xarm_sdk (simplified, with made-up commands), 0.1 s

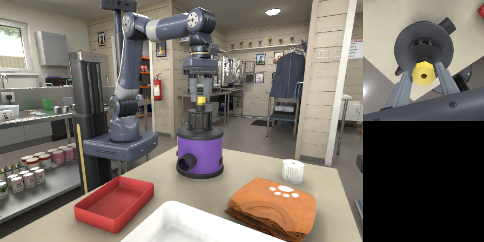R 509 -180 241, 0 0 -100, -53 -85 0, 42. Base. Camera 690 -787 299, -37 91 -21, 93 37 -1
arm.set_servo_cartesian([508.7, -179.8, 241.5, -179.8, 0.1, -32.1])
arm.set_gripper_position(325)
base.move(0.0, 0.0, 0.0)

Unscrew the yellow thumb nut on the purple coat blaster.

arm.set_servo_cartesian([508.5, -180.3, 241.7, -179.8, 0.5, -32.3])
arm.set_gripper_position(359)
base.move(-0.1, 0.0, 0.0)
